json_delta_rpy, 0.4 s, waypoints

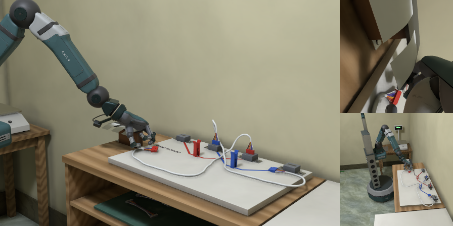R 269 -563 36, -30 -57 -77, 89 -46 0, 18, tips 17 24 107, 17 70 108, 6 43 75. Base. Camera -1012 -1205 505, 89 39 -24, 40 -92 2

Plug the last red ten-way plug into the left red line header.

{"arm": {"position": {"x": -1.8, "y": -2.5, "z": -15.7}, "rotation": {"roll": -0.1, "pitch": -0.1, "yaw": -0.2}, "thumb": {"thumb_x": -0.5, "thumb_y": -0.4, "thumb_z": -0.7}, "index": {"index_x": -0.5, "index_y": 0.1, "index_z": 0.0}, "middle": {"middle_x": 0.3, "middle_y": 0.1, "middle_z": -0.2}}}
